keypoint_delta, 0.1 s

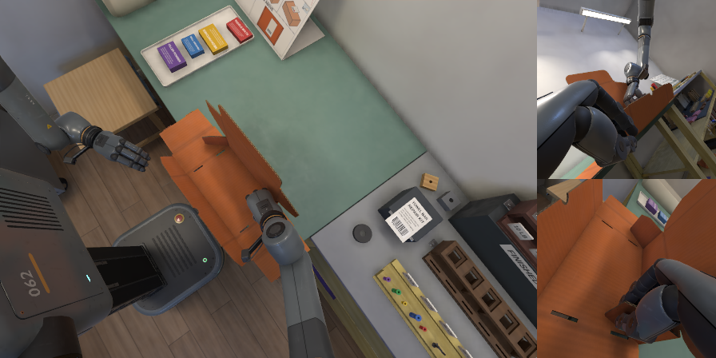R 15 778 96, 6 100 2, -42 0 91, 0, tips 17 37 123, 24 50 124, 6 49 123, -13 48 120. L -333 786 221, 72 62 -32, -56 79 25, 0, tips 16 -37 122, 24 -51 125, 6 -50 124, -13 -51 121. Base. Camera 1595, 5 97 23, 100 -6 0

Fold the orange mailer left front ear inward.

R502515499497499499497499499t504528487i499483492m500494497r500499500 L502500501500501501500501501t504474488i499516492m500508495r500499499 B500500500
